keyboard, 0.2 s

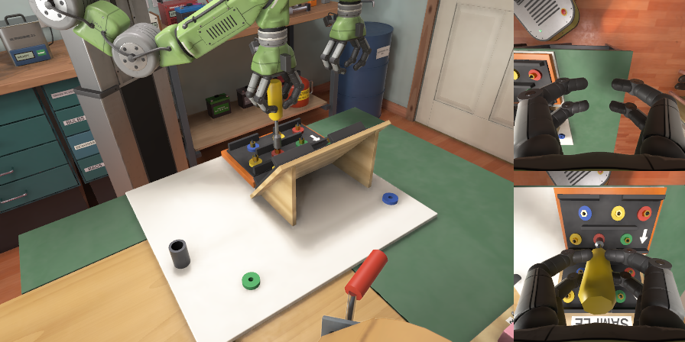R 17 365 748, 0 100 0, 84 0 54, 14, tips 19 -15 130, 18 15 131, -18 15 131, -18 -16 131. L 221 372 970, 0 100 0, 86 0 51, 30, tips 18 23 131, 18 -23 131, -18 -22 130, -18 23 131. Base. Camera 529, -4 59 81, 100 7 0

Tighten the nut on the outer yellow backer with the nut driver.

R> a1 r9 q6 x14 thumb 0 -1 1 index 0 1 1 middle 0 1 0 ring 0 -1 1
